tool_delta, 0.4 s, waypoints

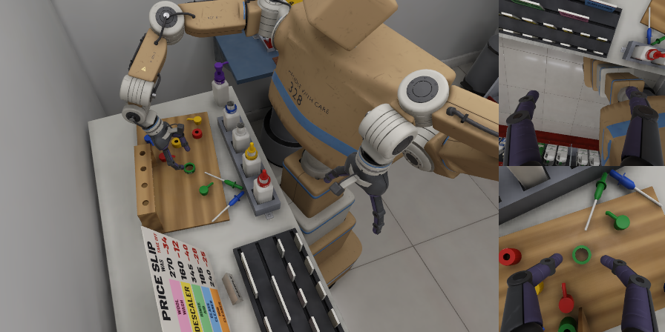R -214 946 683, 43 90 -7, -16 0 -99, 56, tips 0 -37 146, 0 36 147. L 219 670 365, 0 100 0, -57 0 82, 126, tips 0 75 146, 0 -74 147. Base. Camera 1876, 0 83 56, 100 0 0

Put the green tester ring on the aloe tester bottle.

R488501504499492501501t500500500i500501500 L500500500 B500500500
